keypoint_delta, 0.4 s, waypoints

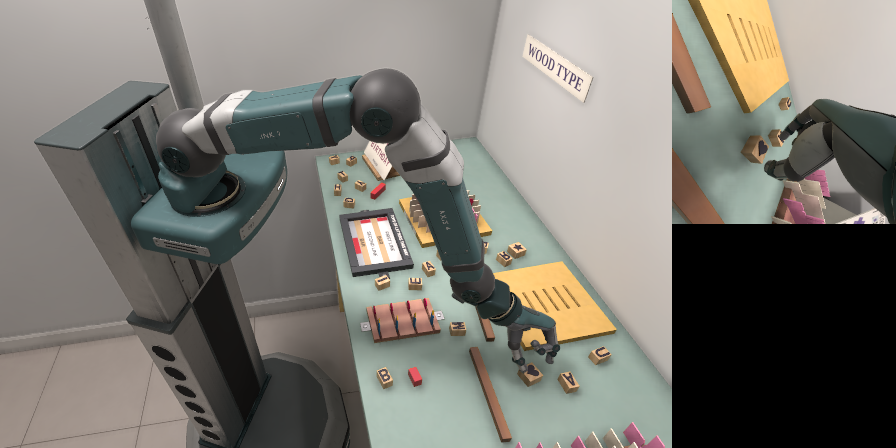R 349 767 447, 17 87 -47, 96 -3 28, 26, tips 15 18 124, 15 75 126, 6 43 75. Base. Camera 824, -4 66 75, 100 5 0

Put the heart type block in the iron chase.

R500507500t500500500i500500500m500500500
